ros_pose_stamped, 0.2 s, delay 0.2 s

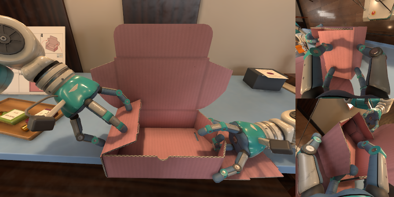R 378 -129 867, -2 97 -24, 99 5 12, 126, tips 0 -75 120, 48 0 123, 0 89 114, 17 0 77. L 379 84 928, 2 -64 -77, -70 54 -46, 80, tips 0 46 123, 46 0 123, 0 -47 123, -47 0 123. Base. Head 2 31. Camera 165 3 1127, 85 2 -52, 3 -100 0
right_pose: {position: {x: 0.3779, y: -0.1287, z: 0.8667}, orientation: {x: -0.516, y: -0.596, z: -0.456, w: 0.413}}
right_gripper: {position: 0.1261}
right_thumb: {thumb_x: 0.0000, thumb_y: -0.0752, thumb_z: 0.1202}
right_index: {index_x: 0.0483, index_y: 0.0000, index_z: 0.1231}
right_middle: {middle_x: 0.0000, middle_y: 0.0890, middle_z: 0.1143}
right_ring: {ring_x: 0.0174, ring_y: 0.0000, ring_z: 0.0769}
left_pose: {position: {x: 0.3792, y: 0.0838, z: 0.9277}, orientation: {x: 0.361, y: -0.868, z: 0.319, w: 0.123}}
left_gripper: {position: 0.0799}
left_thumb: {thumb_x: 0.0000, thumb_y: 0.0462, thumb_z: 0.1233}
left_index: {index_x: 0.0459, index_y: 0.0000, index_z: 0.1228}
left_middle: {middle_x: 0.0000, middle_y: -0.0471, middle_z: 0.1234}
left_ring: {ring_x: -0.0469, ring_y: 0.0000, ring_z: 0.1231}
base: {forward: 0.0000, left: 0.0000, turn_left: 0.000}
head: {pan: 0.026, tilt: 0.549}

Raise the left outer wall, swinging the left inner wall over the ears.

right_pose: {position: {x: 0.3769, y: -0.1294, z: 0.8590}, orientation: {x: -0.512, y: -0.594, z: -0.463, w: 0.414}}
right_thumb: {thumb_x: 0.0000, thumb_y: -0.0651, thumb_z: 0.1237}
right_index: {index_x: 0.0480, index_y: 0.0000, index_z: 0.1231}
right_middle: {middle_x: 0.0000, middle_y: 0.0823, middle_z: 0.1186}
right_ring: {ring_x: 0.0130, ring_y: 0.0000, ring_z: 0.0831}
left_pose: {position: {x: 0.3796, y: 0.0773, z: 0.9170}, orientation: {x: 0.375, y: -0.906, z: 0.185, w: 0.072}}
left_gripper: {position: 0.0796}
left_thumb: {thumb_x: 0.0000, thumb_y: 0.0464, thumb_z: 0.1233}
left_index: {index_x: 0.0476, index_y: 0.0000, index_z: 0.1229}
left_middle: {middle_x: 0.0000, middle_y: -0.0473, middle_z: 0.1234}
left_ring: {ring_x: -0.0472, ring_y: 0.0000, ring_z: 0.1238}
base: {forward: 0.0001, left: 0.0000, turn_left: 0.000}
head: {pan: 0.029, tilt: 0.547}
